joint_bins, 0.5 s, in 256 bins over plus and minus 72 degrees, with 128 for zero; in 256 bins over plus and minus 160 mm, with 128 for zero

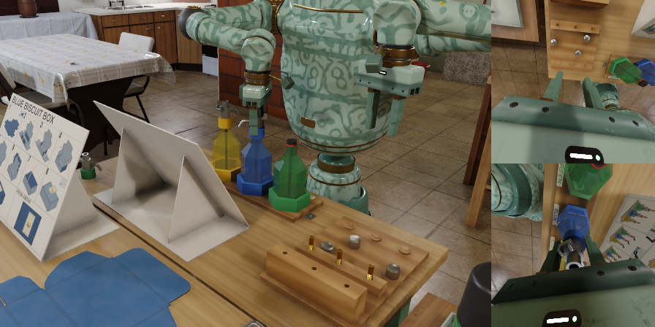R joints 99 8 -96 105 120 -101 4, 382 30 192, 1 0 -100, 83 55 1, 43. L joints 142 81 -123 116 141 -119 74, 391 410 306, 1 -1 -100, 0 -100 1, 39. Torso joints 314. Base. Camera 1096 867 590, -57 -71 -42, -78 63 1

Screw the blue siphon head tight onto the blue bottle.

128 128 128 128 128 128 128 174 128 128 128 128 128 128 128 90 128 128 128 128
